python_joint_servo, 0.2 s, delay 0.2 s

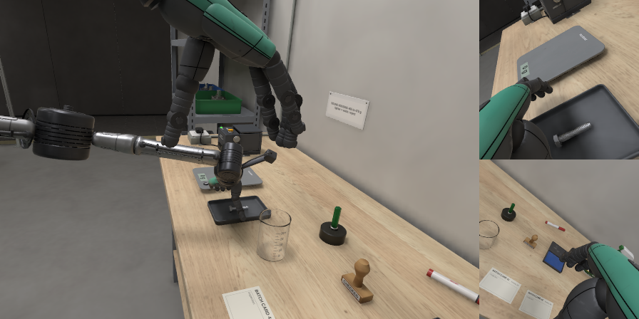R joints 105 19 -71 90 -114 99 -115, 511 7 349, 0 0 -100, 100 0 0, 96, tips 15 -12 123, 21 106 124, 4 106 125, -13 107 122, -28 104 102. L joints 73 28 -73 46 30 -86 115, 658 383 27, 21 6 -98, 0 -100 -6, 96, tips 15 31 111, 21 -122 114, 4 -125 113, -13 -126 108, -29 -120 90. Torso joints 323. Camera 426 -265 432, 32 87 -37, 94 -32 6
right.servo_j([1.828, 0.337, -1.238, 1.575, -1.989, 1.736, -2.009])
right.gripper.move(0.096)
right.move_thumb(0.015, -0.012, 0.123)
right.move_index(0.021, 0.106, 0.124)
right.move_middle(0.004, 0.106, 0.125)
right.move_ring(-0.013, 0.107, 0.122)
right.move_little(-0.028, 0.104, 0.102)
left.servo_j([1.270, 0.486, -1.280, 0.798, 0.531, -1.494, 2.005])
left.gripper.move(0.096)
left.move_thumb(0.015, 0.031, 0.111)
left.move_index(0.021, -0.122, 0.114)
left.move_middle(0.004, -0.125, 0.113)
left.move_ring(-0.013, -0.126, 0.108)
left.move_little(-0.029, -0.120, 0.090)
torso.move(0.323)

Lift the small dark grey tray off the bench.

left.servo_j([1.246, 0.461, -1.280, 0.751, 0.519, -1.455, 2.017])
left.move_thumb(0.015, 0.027, 0.114)
left.move_index(0.021, -0.119, 0.116)
left.move_middle(0.004, -0.120, 0.117)
left.move_ring(-0.013, -0.122, 0.112)
left.move_little(-0.029, -0.118, 0.092)
